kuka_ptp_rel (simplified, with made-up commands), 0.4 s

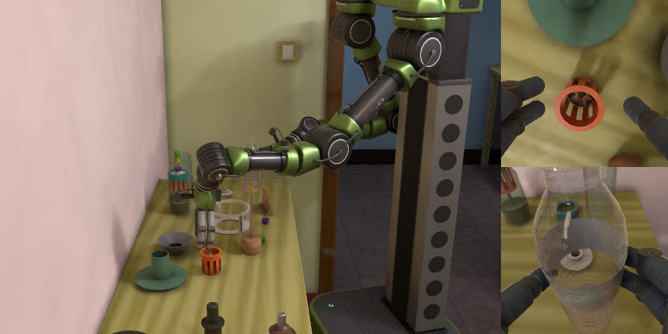R joints -4 -35 129 51 -37 52, 451 -176 103, 89 -16 -43, -17 -98 0, 48, tips 0 -32 144, 12 33 146, -12 33 146. L joints 17 46 54 38 -102 79, 719 346 100, 12 5 -99, 1 -100 -5, 68, tips 0 43 145, 12 -42 146, -12 -42 146. Torso joints 537. Camera 958 1827 823, -23 -91 -33, -97 24 0

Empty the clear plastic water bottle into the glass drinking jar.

R: PTP_REL {A1 0.72, A2 0.41, A3 2.41, A4 -0.61, A5 -2.15, A6 3.50}
R: GRIP(32.7)
L: GRIP(68.6)
